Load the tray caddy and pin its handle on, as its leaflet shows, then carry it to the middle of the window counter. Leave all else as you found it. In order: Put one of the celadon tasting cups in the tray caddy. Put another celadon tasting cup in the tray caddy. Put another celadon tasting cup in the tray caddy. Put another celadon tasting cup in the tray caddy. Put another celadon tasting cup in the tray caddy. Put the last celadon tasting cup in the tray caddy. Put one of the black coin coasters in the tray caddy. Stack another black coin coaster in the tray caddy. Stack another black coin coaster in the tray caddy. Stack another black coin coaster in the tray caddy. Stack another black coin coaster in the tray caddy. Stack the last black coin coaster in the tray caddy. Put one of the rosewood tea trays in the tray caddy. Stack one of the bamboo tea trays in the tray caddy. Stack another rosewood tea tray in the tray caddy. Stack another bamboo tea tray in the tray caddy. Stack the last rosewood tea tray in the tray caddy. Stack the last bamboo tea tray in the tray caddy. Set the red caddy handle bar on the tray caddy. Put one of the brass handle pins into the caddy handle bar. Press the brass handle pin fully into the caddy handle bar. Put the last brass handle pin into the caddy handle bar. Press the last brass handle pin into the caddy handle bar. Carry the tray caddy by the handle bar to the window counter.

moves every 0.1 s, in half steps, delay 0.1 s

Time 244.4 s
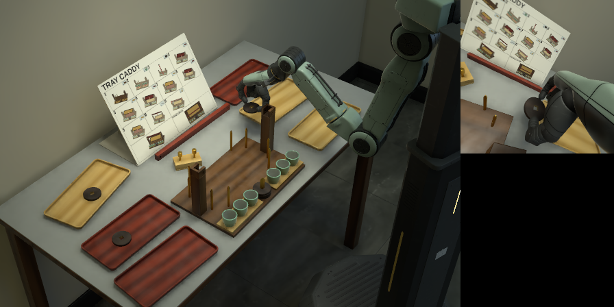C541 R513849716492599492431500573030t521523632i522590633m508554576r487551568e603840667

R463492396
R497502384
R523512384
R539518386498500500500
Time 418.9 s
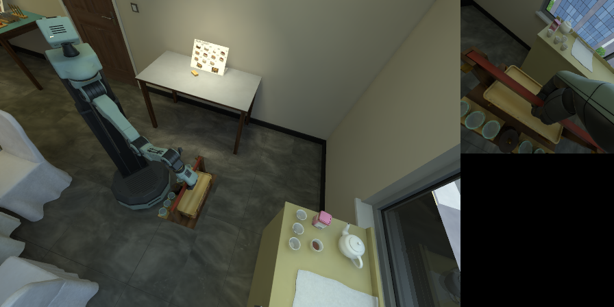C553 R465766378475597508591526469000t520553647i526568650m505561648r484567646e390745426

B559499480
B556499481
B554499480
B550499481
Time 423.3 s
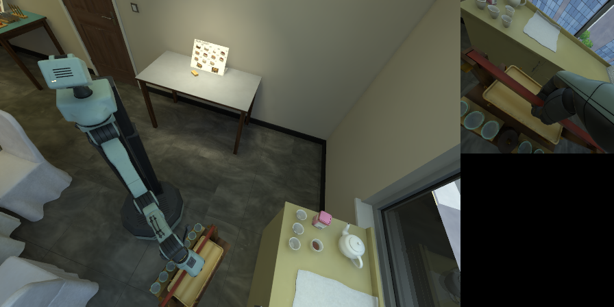C553 R481766281478597513583526451000t520553647i526568650m505561648r484567646e418744343

hold
hold
B501500500
hold
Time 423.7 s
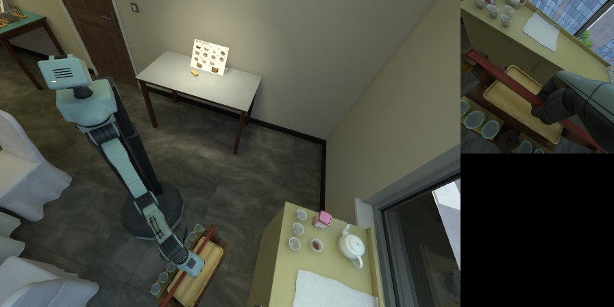C553 R481766281478597513583526451000t520553647i526568650m505561648r484567646e418745343

hold
B501500499
B502500499
B502500499
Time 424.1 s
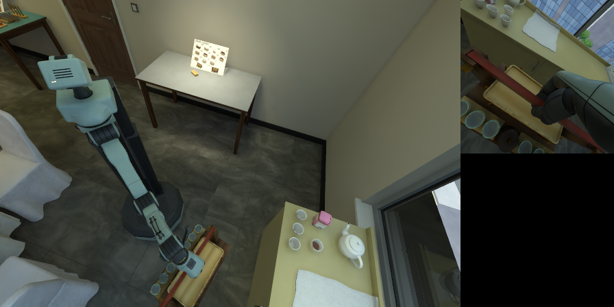C553 R481766280478597513583526450000t520553647i526568650m505561648r484567646e418744342

B503500499
B503500499
B503500499
B503500499
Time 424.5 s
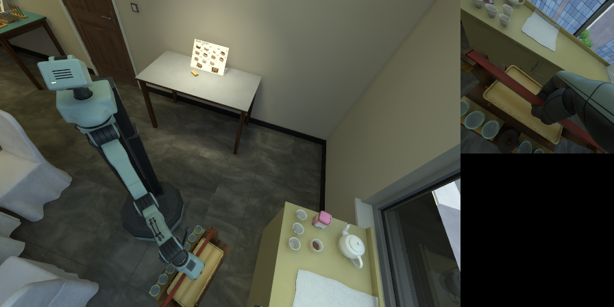C553 R481766278478597513583526450000t520553647i526568650m505561648r484567646e418744341

B504500499
B504500499
B504500498
B504500498
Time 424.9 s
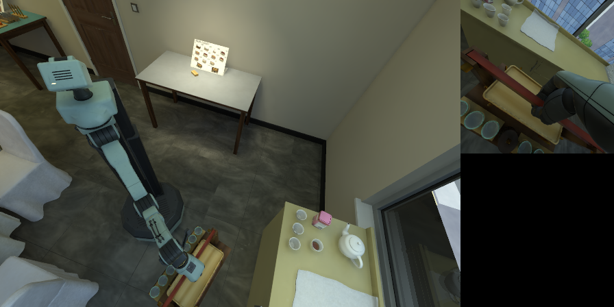C553 R481766277478597514582526450000t520553647i526568650m505561648r484567646e419744339

B505500498
B505500498
B505500498
B505500498
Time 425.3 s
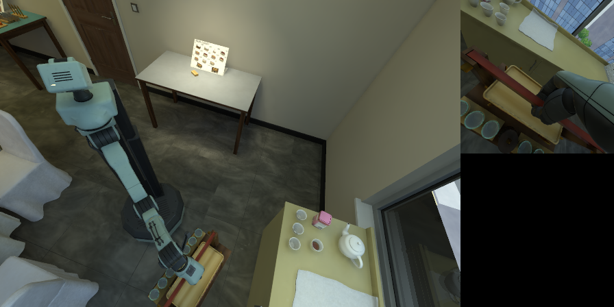C553 R481766274478597514582526449000t520553647i526568650m505561648r484567646e419744337

B505500498
B505500498
B505500498
B505500498
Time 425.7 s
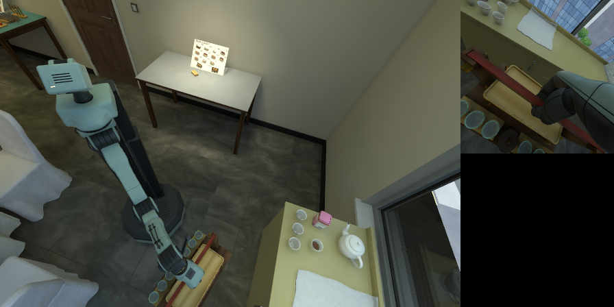C553 R481766271478597514582526449000t520553647i526568650m505561648r484567646e420744334

B505500498
B506500498
B506500498
B505500498
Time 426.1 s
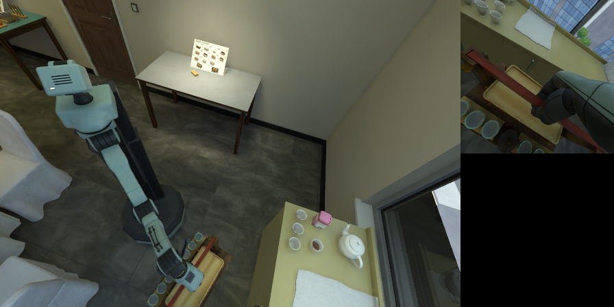C553 R481766268478597514582526448000t520553647i526568650m505561648r484567646e420744332

B505500498
B505500498
B505500499
B505500499
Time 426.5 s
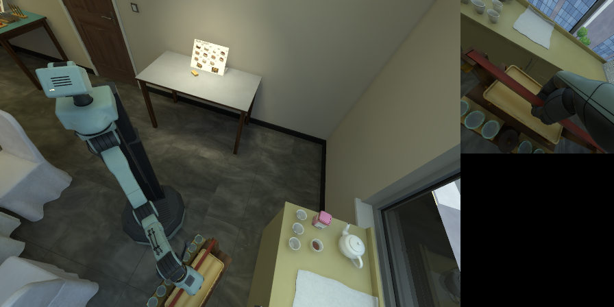C553 R481766265478597514581526448000t520553647i526568650m505561648r484567646e421744329

B504500498
B504500498
B504500498
B504500499
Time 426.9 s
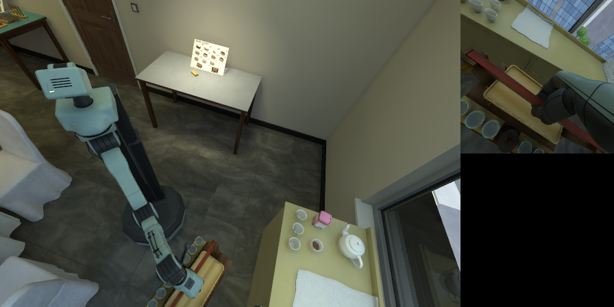C553 R481766263478597514581526447000t520553647i526568650m505561648r484567646e421744327

B504500499
B503500499
B503500499
B503500499
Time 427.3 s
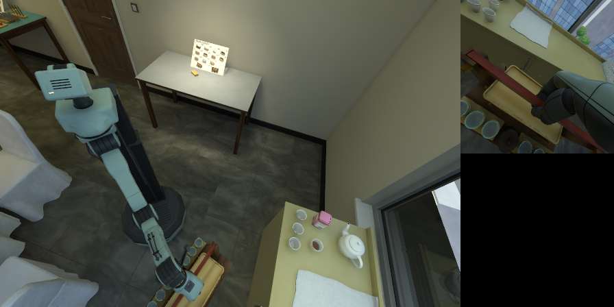C553 R481766261478597514581526447000t520553647i526568650m505561648r484567646e421744326

B502500499
B502500499
hold
B502500499
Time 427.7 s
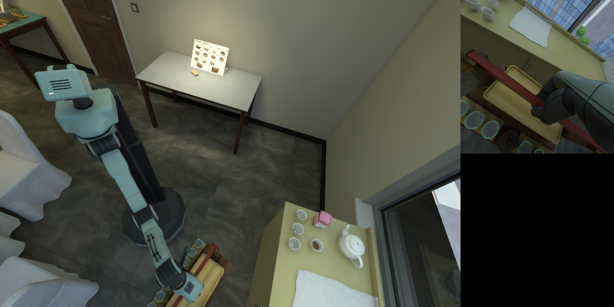C553 R481766260478597514581526447000t520553647i526568650m505561648r484567646e421744325

hold
hold
hold
B504500499
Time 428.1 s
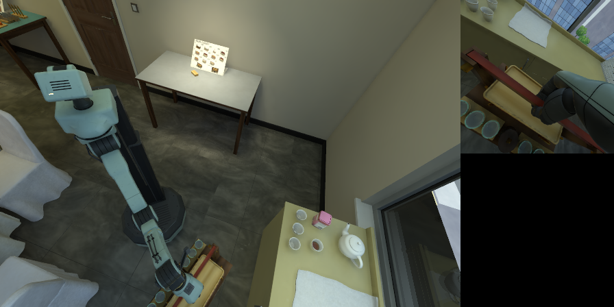C553 R481766259478597514581526447000t520553647i526568650m505561648r484567646e421744324

B513500495
B524499491
B535499487
B544499485
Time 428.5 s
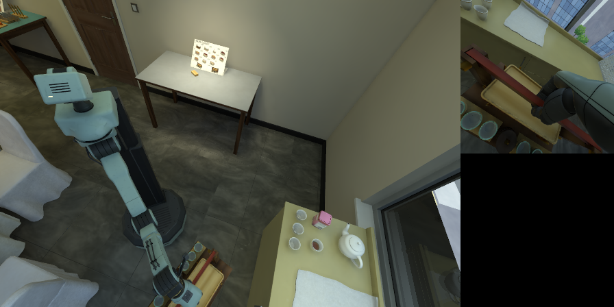C553 R481766248479597515579526445000t520553647i526568650m505561648r484568646e423745313

B550499483
B554499481
B554499481
B551499481
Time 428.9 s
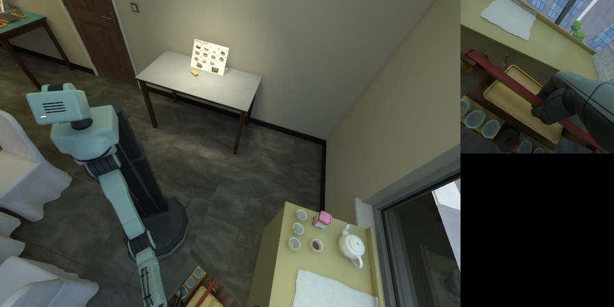C553 R480766218480597516576526440000t520553647i526568650m505561648r484567646e426744288

B546499483
B538499486
B527499491
B516500496
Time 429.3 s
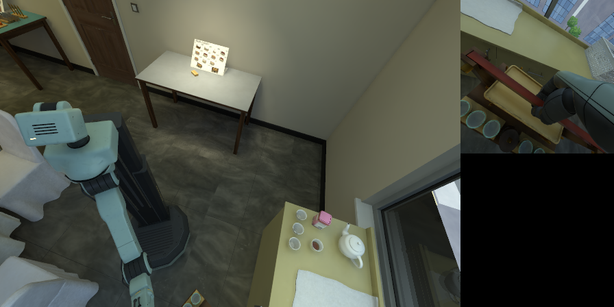C553 R477767196480597517573526436000t520553647i526569650m505561648r484567646e426744270

hold
hold
hold
hold
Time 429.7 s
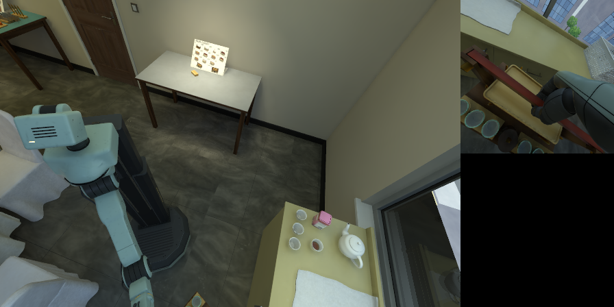C553 R478766197480597517573526437000t520553647i526569650m505561648r484567646e427745269

hold
hold
hold
hold
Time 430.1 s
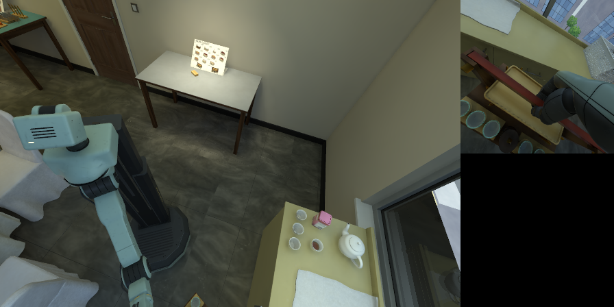C553 R477766196480597517573526436000t520553647i526569650m505561648r484567646e427744268

hold
hold
hold
hold
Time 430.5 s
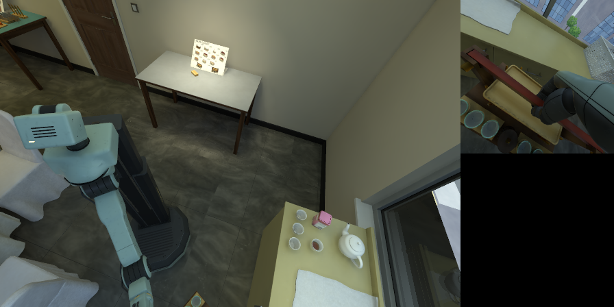C553 R478766196480597517573526437000t520553647i526569650m505561648r484567646e427744268

hold
hold
hold
hold
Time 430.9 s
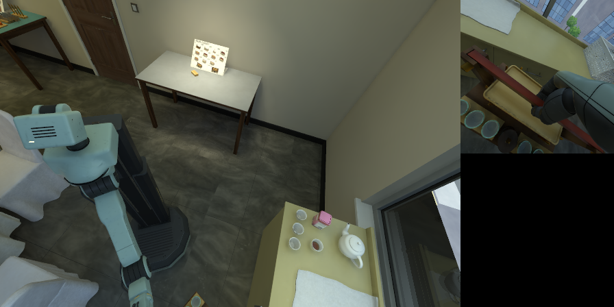C553 R478766196480597517573526437000t520553647i526569650m505561648r484567646e427744268

hold
hold
hold
hold
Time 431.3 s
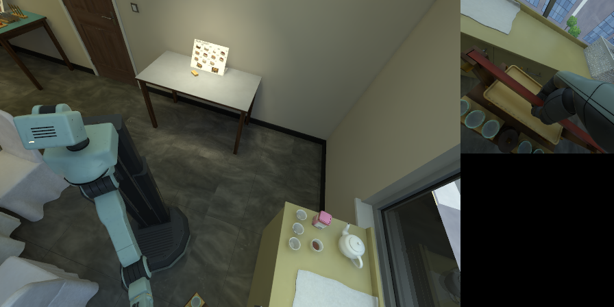C553 R478766196480597517573526437000t520553647i526569650m505561648r484567646e427744268

hold
hold
B502500501
B506500502
B511500505
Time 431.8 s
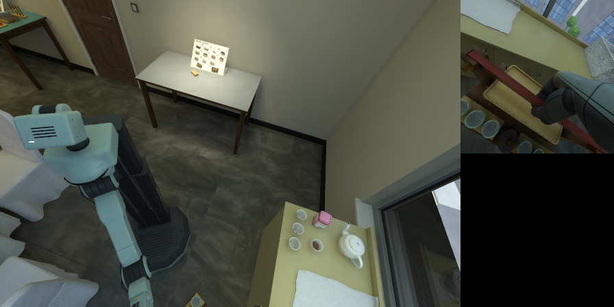C553 R478766196480597517573526437000t520553647i526569650m505561648r484567646e427745267

B517500508
B522500510
B528500512
B533501515
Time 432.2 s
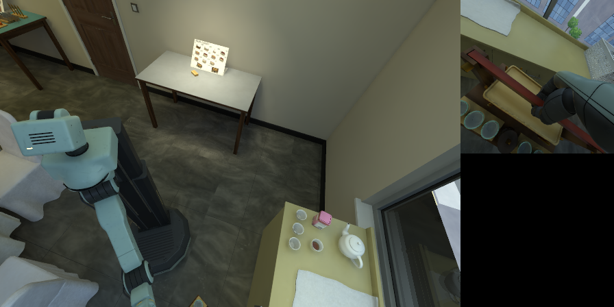C553 R484766190480597517574526438000t520553647i526569650m505561648r484567646e433744259

B537501517
B542501517
B546501519
B550501521
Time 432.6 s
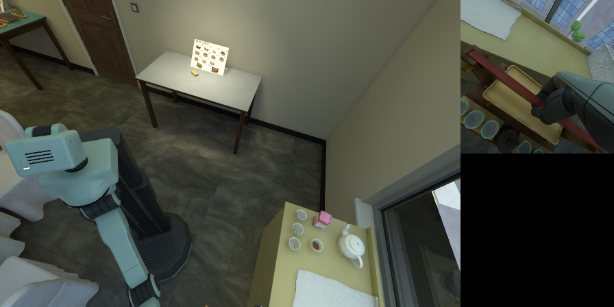C553 R499766180479597515578526443000t520553647i526569650m505561648r484567646e444744245

R499480502 B553501522
B556501523
R501480504 B559501525
B561502526
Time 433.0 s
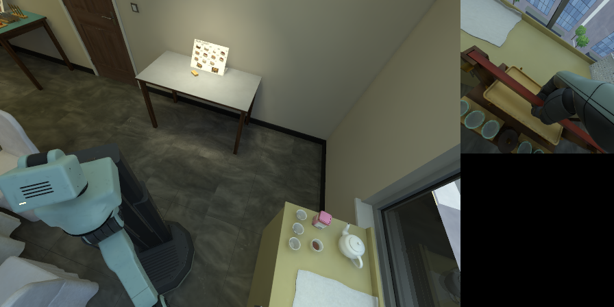C553 R519766165478597514581526448000t520553647i526569650m505561648r484567646e460745226

B562502527
B563502526
B564502526
B564502526
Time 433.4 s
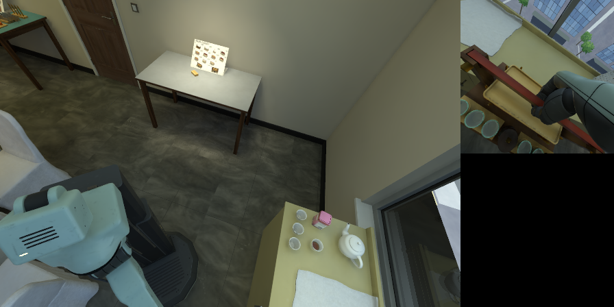C553 R544766151477597512586526455000t520553647i526569650m505561648r484567646e481745207

B564502526
B563502526
B561501525
B559501524
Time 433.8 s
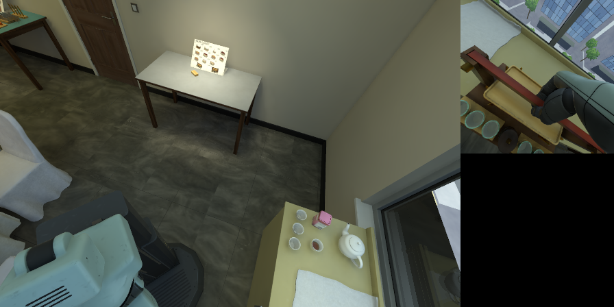C553 R570766138476597510589526463000t520553647i526569650m505561648r484567646e502745189

B557501525
B554501524
B551501522
B547501520
